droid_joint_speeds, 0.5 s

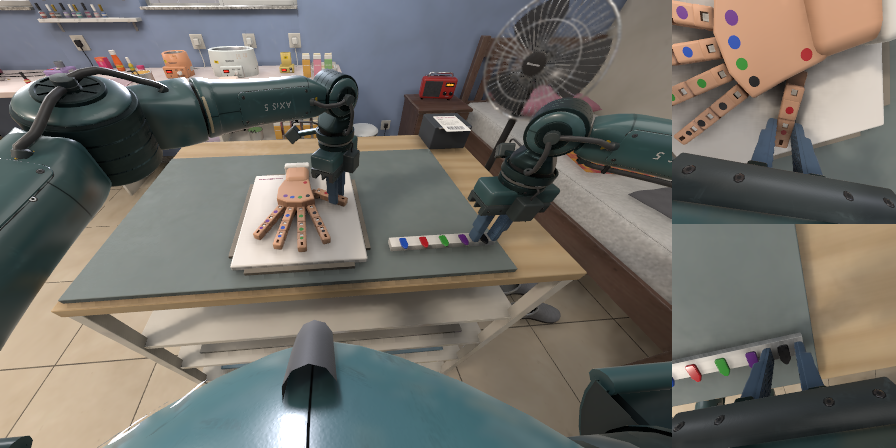R joints 110 71 -108 116 -84 88 44, 392 -319 38, 0 0 -100, 0 -100 0, 27. L joints 100 0 -101 61 -75 84 117, 525 -39 47, 0 -2 -100, 85 -53 1, 19. Torso joints 266. Base. Head -4 45. Camera 108 -6 376, 70 -5 -71, -8 -100 0

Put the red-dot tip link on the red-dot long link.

[0.01, 0.01, 0.01, 0.01, 0.02, 0.02, 0.00, 1.00, 0.02, 0.02, 0.01, 0.04, 0.00, 0.00, 0.03, 0.69, 0.002, 0.000, 0.000, 0.000, 0.00, 0.00]
